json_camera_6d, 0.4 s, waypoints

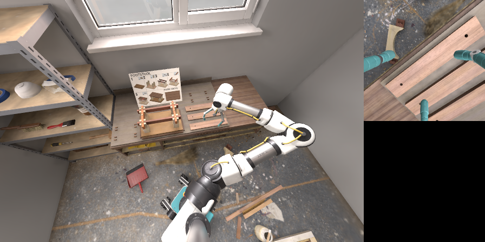R 240 -14 928, 1 50 87, -53 -73 43, 115, tips 0 -64 200, 55 32 199, -55 32 199. Base. Head -50 60. Camera 949, 0 -50 -87
{"arm": {"position": [0.240, -0.014, 0.928], "rotation": [-0.848, 0.461, -0.261, -0.529, -0.732, 0.429], "gripper": 0.115, "thumb": [0.000, -0.064, 0.200], "index": [0.055, 0.032, 0.199], "middle": [-0.055, 0.032, 0.199]}, "base": [0.000, 0.000, 0.000], "head": [-0.872, 1.047]}

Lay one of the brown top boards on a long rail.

{"arm": {"position": [0.229, -0.014, 0.997], "rotation": [-0.982, 0.165, -0.096, -0.191, -0.853, 0.486], "gripper": 0.115, "thumb": [0.000, -0.064, 0.200], "index": [0.055, 0.032, 0.199], "middle": [-0.055, 0.032, 0.200]}, "base": [0.000, 0.000, 0.000], "head": [-0.871, 1.046]}
